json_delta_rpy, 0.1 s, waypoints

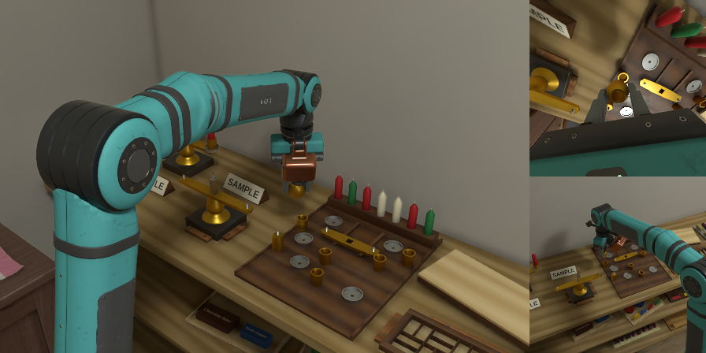R 718 188 121, 1 -1 -100, 72 -69 1, 37. Camera -79 -537 782, 60 62 -51, 71 -70 -2

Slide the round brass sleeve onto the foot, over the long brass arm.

{"arm": {"position": {"x": -64.5, "y": 91.4, "z": 40.0}, "rotation": {"roll": 0.5, "pitch": 0.2, "yaw": 0.6}, "grip": 0.00}}
